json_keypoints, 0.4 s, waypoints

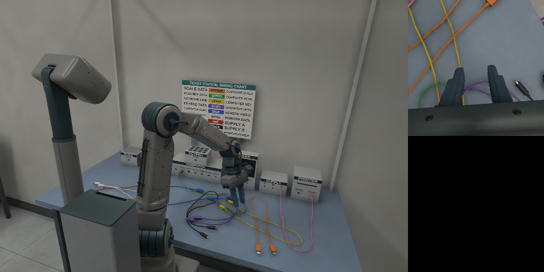R 364 -222 117, -16 -29 -94, -89 46 1, 31. Base. Camera -502 -355 701, 89 30 -33, 33 -94 3
{"arm": {"points": [383.6, -187.4, 229.7, 386.4, -234.1, 116.3, 341.4, -210.5, 116.9]}, "base": [0.0, 0.0, 0.000]}

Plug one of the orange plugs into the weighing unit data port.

{"arm": {"points": [376.0, -287.5, 199.5, 336.6, -341.3, 96.6, 309.6, -298.1, 96.9]}, "base": [-0.1, 0.0, 0.000]}
